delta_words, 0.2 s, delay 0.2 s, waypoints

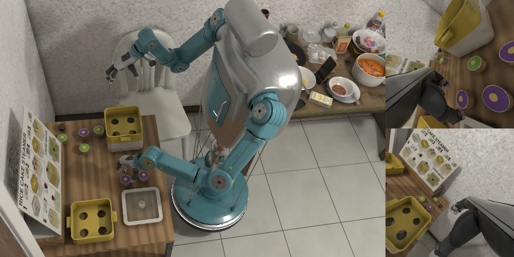R -143 1326 1171, 0 100 0, -96 0 -29, 96, tips 15 -12 123, 21 106 124, 4 106 125. L -108 1556 832, -15 95 -26, 82 -2 -57, 40, tips 15 -9 124, 15 -84 126, 6 -44 74. Base. Camera 1624, 9 81 57, 99 -12 0

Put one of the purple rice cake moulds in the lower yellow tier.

R right 0 L right 1 down 29 tipaway 0 close 7t500495500i500505500m500500500
